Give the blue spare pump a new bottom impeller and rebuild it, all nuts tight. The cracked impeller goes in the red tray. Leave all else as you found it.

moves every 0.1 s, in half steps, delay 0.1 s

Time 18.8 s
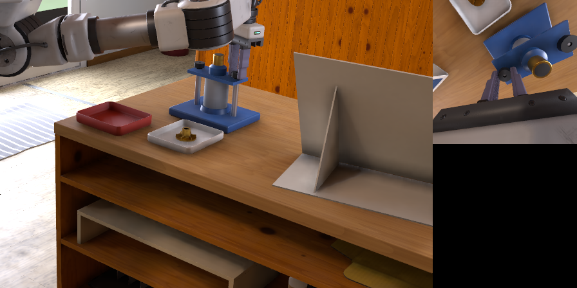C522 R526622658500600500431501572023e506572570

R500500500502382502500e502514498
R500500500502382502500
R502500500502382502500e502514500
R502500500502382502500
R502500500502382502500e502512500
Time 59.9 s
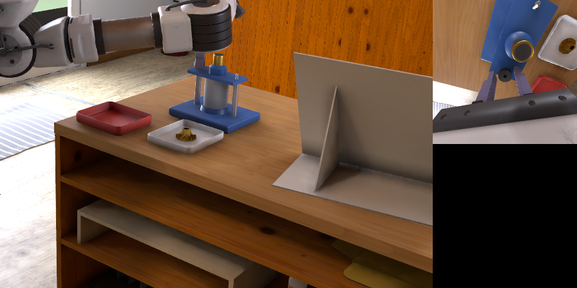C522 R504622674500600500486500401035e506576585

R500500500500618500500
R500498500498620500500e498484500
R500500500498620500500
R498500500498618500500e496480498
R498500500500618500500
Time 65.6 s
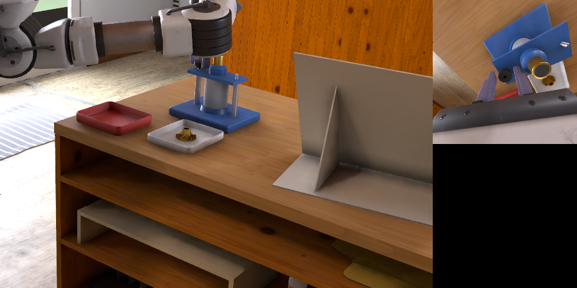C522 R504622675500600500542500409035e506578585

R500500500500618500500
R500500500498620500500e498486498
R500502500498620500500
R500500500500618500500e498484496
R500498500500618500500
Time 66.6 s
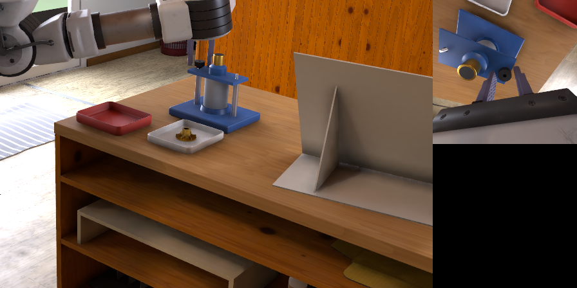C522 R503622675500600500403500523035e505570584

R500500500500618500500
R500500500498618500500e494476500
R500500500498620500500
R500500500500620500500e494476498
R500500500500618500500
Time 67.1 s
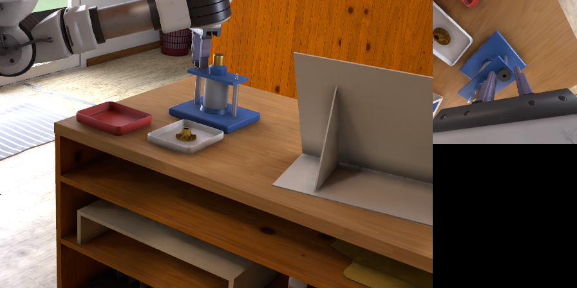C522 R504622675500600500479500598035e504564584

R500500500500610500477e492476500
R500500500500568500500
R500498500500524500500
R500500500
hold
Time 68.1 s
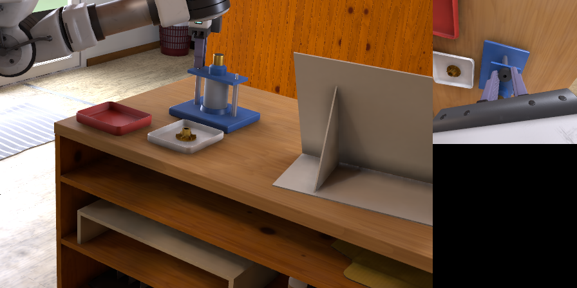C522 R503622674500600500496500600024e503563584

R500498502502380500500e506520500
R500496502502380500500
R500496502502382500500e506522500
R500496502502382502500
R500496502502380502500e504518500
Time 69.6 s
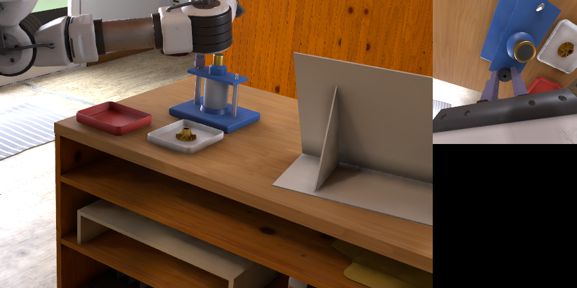C522 R503622674500600500515500401024e506577585

R502490502502382500500e500506502
R502490502502380500500e500506502
R502490502502380500500e500506500
R502488502504390502500e502508500
R500490500502432502500
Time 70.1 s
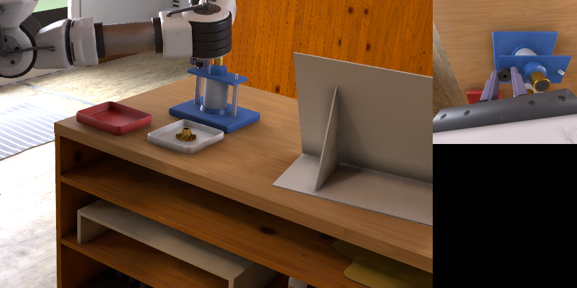C522 R503621675500600500598500479024e507580586

R500500500500476500500
hold
hold
R502484500502510500500
R502470504500520500500
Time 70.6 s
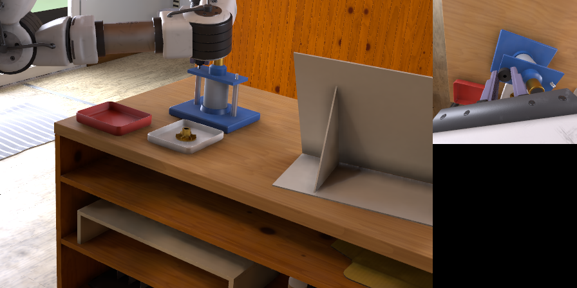C522 R503619675500600500599501487024e507580586

R501470524500532500500
R503484548500542500500
R504510578500546500500e484488574
R505532600500546498500
R505546608500546498500
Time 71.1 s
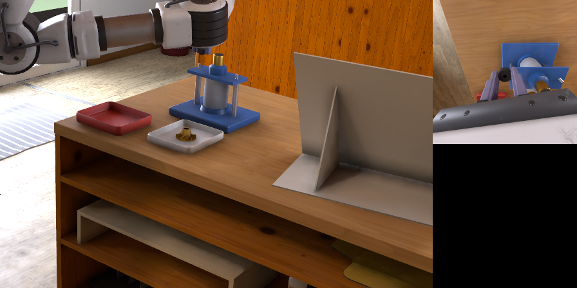C522 R504619690499600500587500451024e503577602

R505556608500548498500
R507562606500548498500
R505564604502546498500
R505570598502546498500e435522598
R505574590502544498500
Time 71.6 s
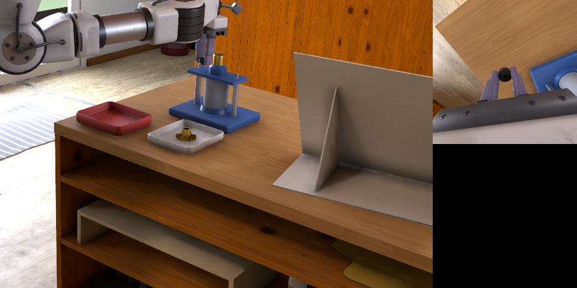C522 R506635718499600499558500418024e489584630

R504574570502536498500
R503574546500526498500
R503556522500514500500
R502532508500504500511
R502514502
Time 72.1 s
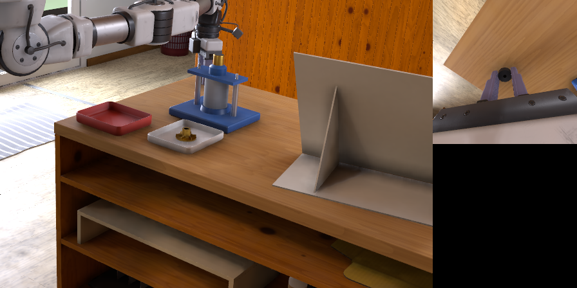C522 R506651729499600500540500408024e475591645

hold
R500504500
hold
hold
hold
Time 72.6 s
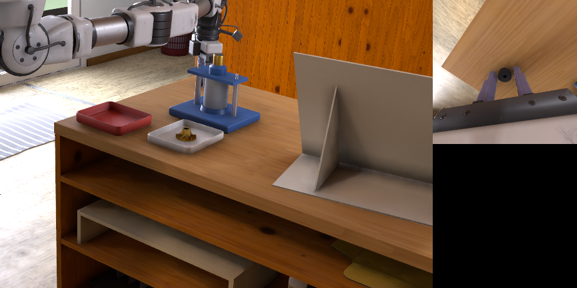C522 R506652729500600500540500408035e475592645

hold
hold
R500484500500508500500
R500466496500516500500
R503446476500526500500
R507434452500536500505
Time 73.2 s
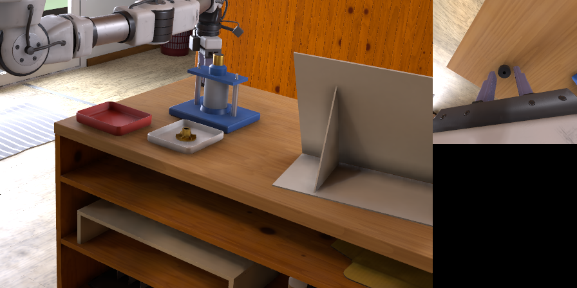C522 R506645727500600500529500404035e479589641

R512426428500540500500
R511424410500540500500e579464400
R513426402498540500500e565460398
R513428400498542502500
R513432398498542502500
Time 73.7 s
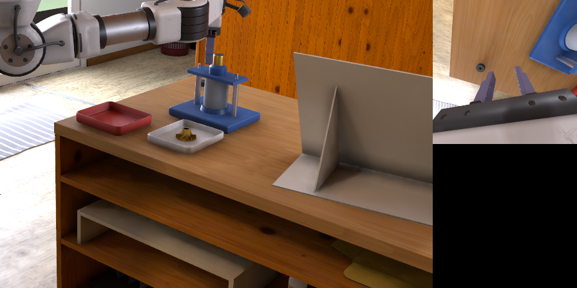C522 R510625704500600501491501400040e498580615

R513432396498540502500
R513436394498540502500e529466403
R515440394498540502500e519446399
R513450396498540502500e511448398
R513462402498538500500e505464406
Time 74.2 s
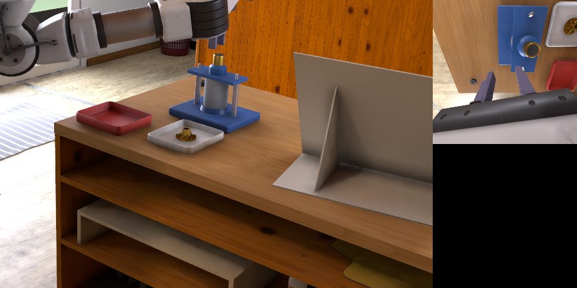C522 R513609676500600500455501411040e505569588

R508486430498532502500
R505508462500522502500
R502512486500510502500
hold
hold
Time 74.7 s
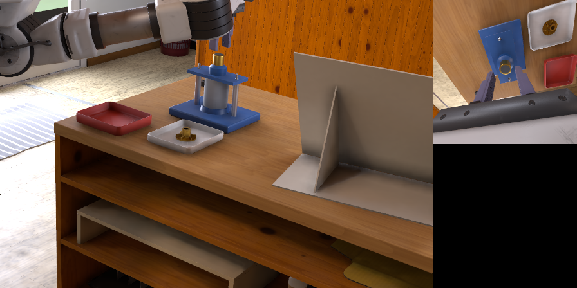C522 R515608666500600501440500420040e505568578

R500516498
R500534498
R500540498500502500500
R500536500500502500473
R500522500
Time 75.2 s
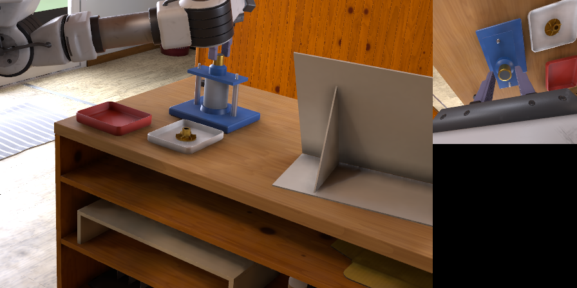C522 R515615666500600500440500420040e506572577

R500508500
hold
hold
hold
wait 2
R500484500e498486502
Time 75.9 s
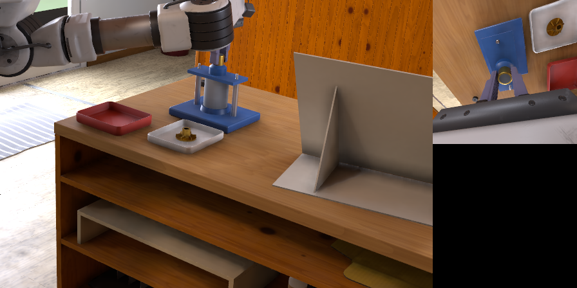C522 R515617666500600500440500420025e506573577

R502464500e496476504
R506430502500500498500e492462512
R512408506e489456522
R535430517e491470534
R561476528e495490544
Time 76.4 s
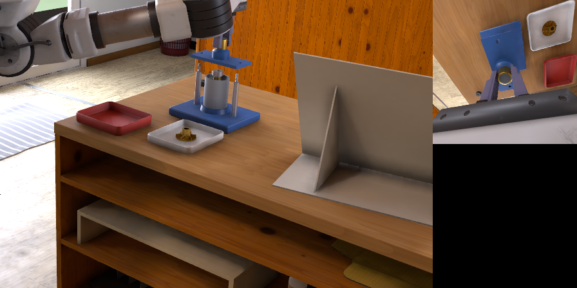C522 R517602667500600500440500420025e504565581

R579528534e499514548
R583562537e500532550
R581584536e500542552
R575594534e498548552
R567600530e496550552
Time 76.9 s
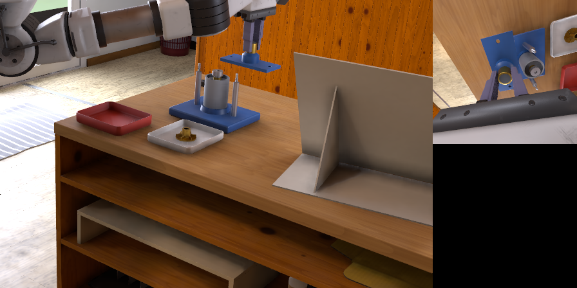C522 R538615676500600500440500420025e504574595

R559602526e494552552
R543596519e493546538
R528584513
R514554506
R502530502500500500515
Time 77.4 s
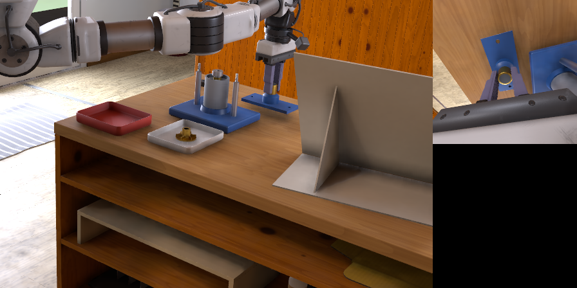C522 R550639681500600500440500420025e503585604

R498512500
R500506498
R500504500
hold
hold
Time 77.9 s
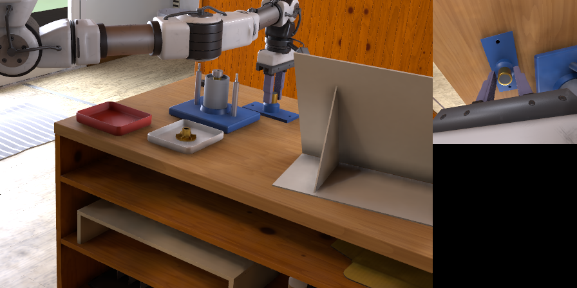C522 R550644682500600500440500420040e503587605

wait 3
R500498500
R500494500
R500488500
R500482500
R500474500
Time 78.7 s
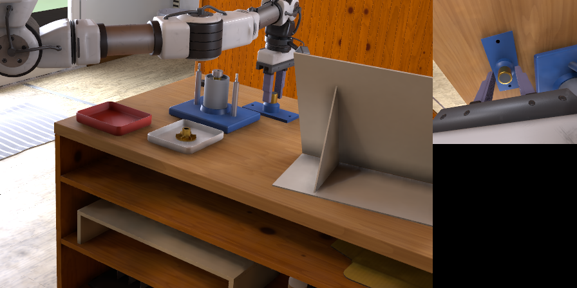C522 R550643682500600500440500420040e503587605

R500470500
R496464498
R492460496500502500495
R484460492500520500500e505472482
R474462489500544500500
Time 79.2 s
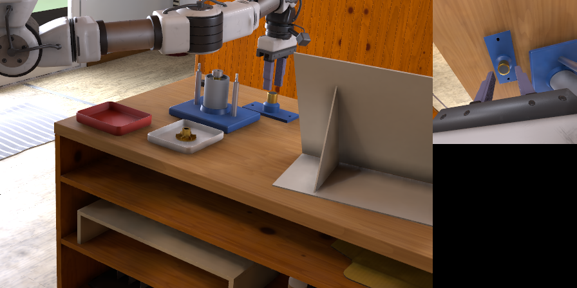C522 R550634681500600500439500421040e503583604

R468462487500576500500
R466468485500602502500e507482466
R465470483498612502500e505480468
R461472481498614502500e505480466
R459476481498616500500e503478464
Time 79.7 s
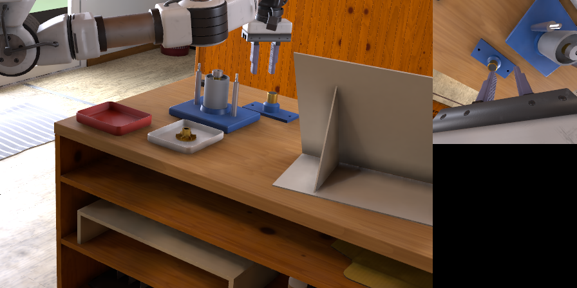C522 R540623677500600500400500494035e505575593

R459478481498616500500e503482468
R457480483500616502500e501480466
R459480481500616502500
R457482481498614502500
R457484481498614500500e497474472
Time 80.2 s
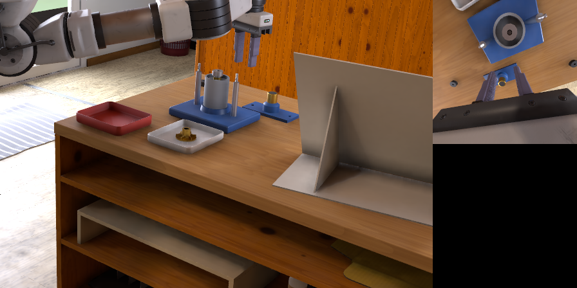C522 R529618672500600500448500586035e505570584

R459488481500616500500e495468468
R459490481500616500500e495472472
R463496483498614502500e495478478
R470500487500614502500e495478482
R478506491500616500500e494478486
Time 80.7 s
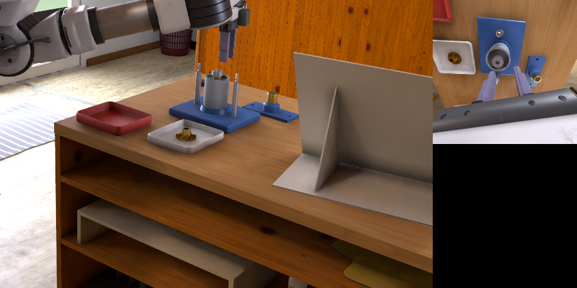C522 R518615667500600500551500586035e504563577

R484508494498612500500e492476492
R490510496498588500500
R496508498500560500500
R500504500500532500500
R500500500
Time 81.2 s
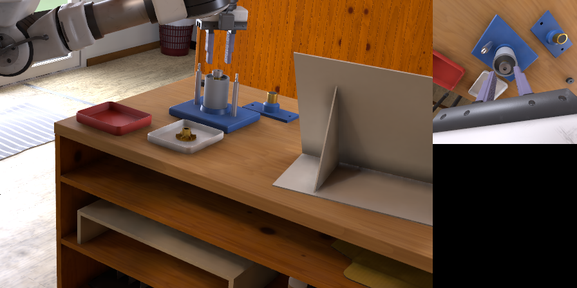C522 R515617666500600500597500526035e503559576

hold
hold
R500516500502508500500
R500530502502516500500
R500534502500512502500
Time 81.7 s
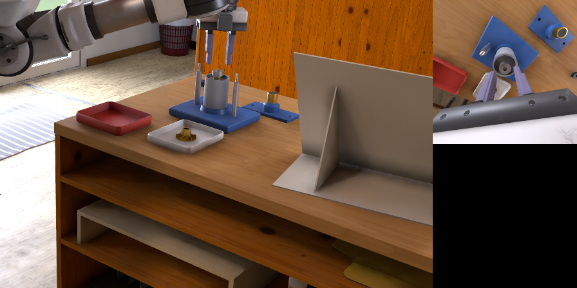C522 R515619666500600500599500517035e503560576

R500530500500504500477
R500520500
R500508500500500500500
hold
hold
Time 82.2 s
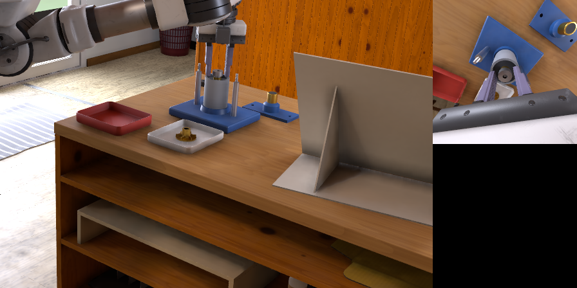C522 R515625666500600500599500513026e504562576

hold
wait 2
R500500500500454500500e502506500
R500500500500406500500
R500500500500388500500e506520500
R500500500502388500500
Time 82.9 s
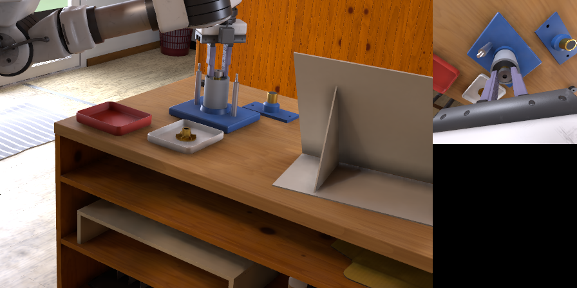C522 R515625666500600500584500555025e505565576

R500500500502388500500e504516498
R500500500502388502500
R500500500502388500500e504518498
R500500500502388500500
R500500500502388500500e504518500
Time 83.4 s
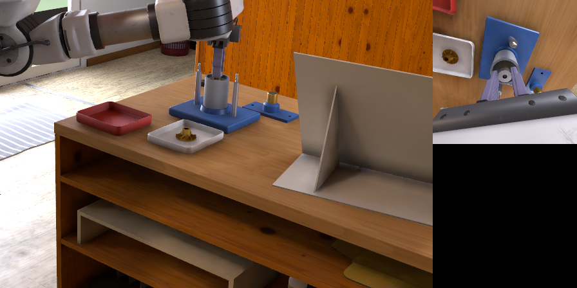C522 R515625666500600500493500600025e506570576

R500500500502388500500
R500500502502388502500e504518502
R500498502502388502500
R500498502502388500500e502512500
R502498500502388500500
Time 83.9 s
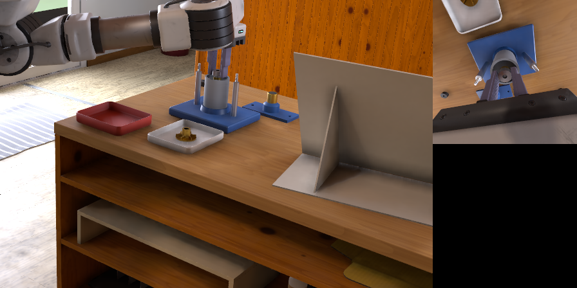C522 R515625666500600499410500543025e507575576

R500498502502388502500e502514500
R500498502502388502500e500508498
R500498502502388502500
R500498502502390502500e502514500
R500498502502388502500
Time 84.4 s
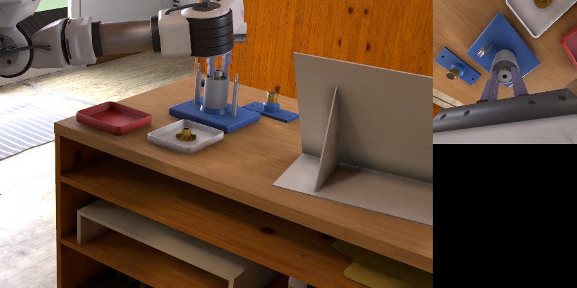C522 R515625666500600500418500443025e507578577

R500498502502388502500e502510502
R500498502502388500500
R500498500502388500500e500504498
R500498500502388500500
R500498500502388500500e500504498
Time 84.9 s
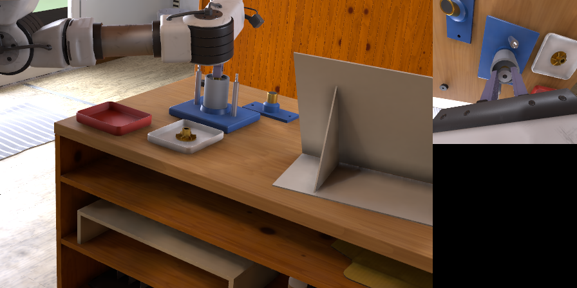C522 R515625666500600500509500400025e507581577

R500498502502388500500
R500498500502388502500e500506498
R500498500502388502500
R500498500502396502510e500506496
R500498500502436502500
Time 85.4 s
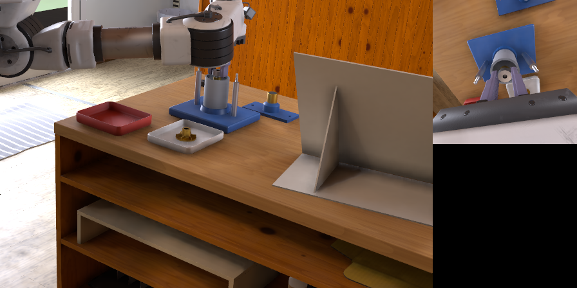C522 R515625666500600499586499450025e507582577

hold
hold
hold
R500502500
hold
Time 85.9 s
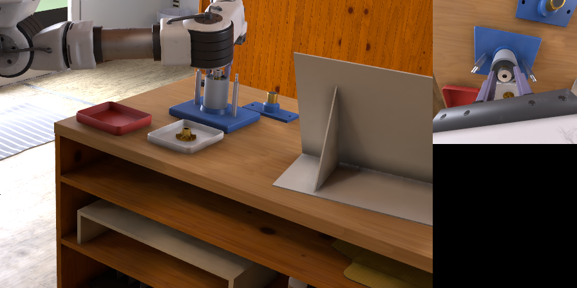C522 R515624666500600500597500476035e508582577

hold
hold
R500500500500550500500
R500500500500600500500e500494498
R500500500498618500500
R500500500498618500500e500494502
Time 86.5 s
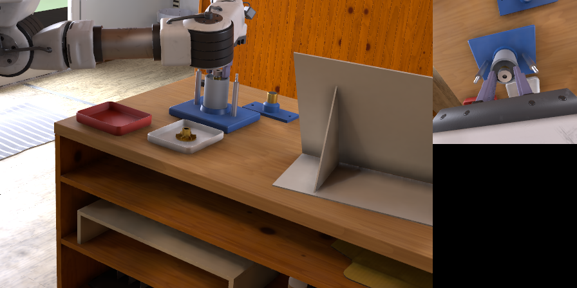C522 R515624666500600500567500426035e508581577

R500500500498618500500e500494500
R500500500500618500500e498486496
R500500500500618500500
R500500500498618500500
R500498500498618500500e500490502
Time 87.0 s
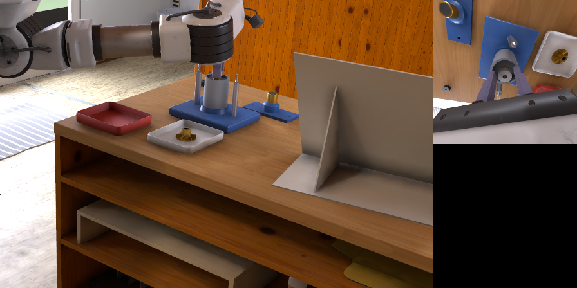C522 R515625666500600500463500407035e507580577

R500500500498620500500e498482496
R500500500500620500500
R500500500500618500500e498488496
R500500500498618500500
R500500500498618500500e498488500
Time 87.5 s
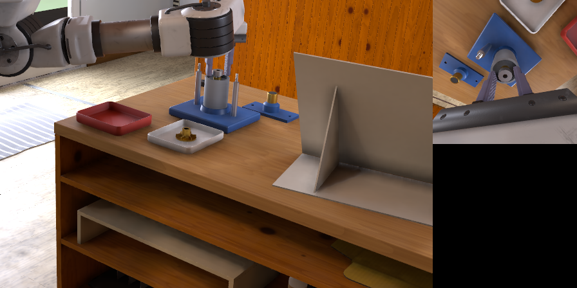C522 R515625666500600500400500493035e507576576

R500500502500618500500
R500500500500618500500e498486498
R498500500500618502500
R500500500500618500500e496480498
R500500500498618500500
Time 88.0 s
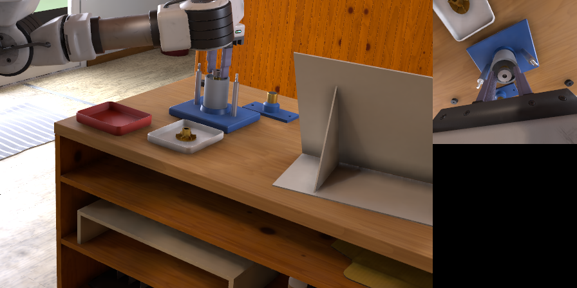C522 R515625666500600500450500587035e506572576

R500498500498610500477e496482500
R500500500500570500500
hold
hold
hold
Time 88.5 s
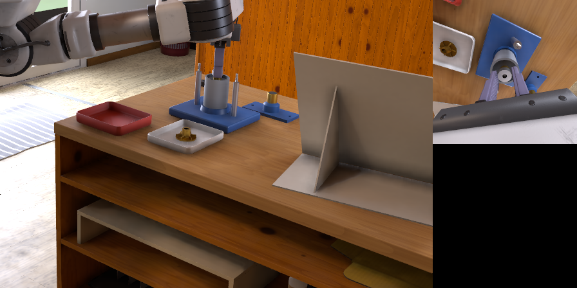C522 R515625666500600500501500600024e506570576

R500500500500500500500
R500500500500492500490
R500500500500450500490e502508500
R500500500502406500500e502510498
R500500500502386500500
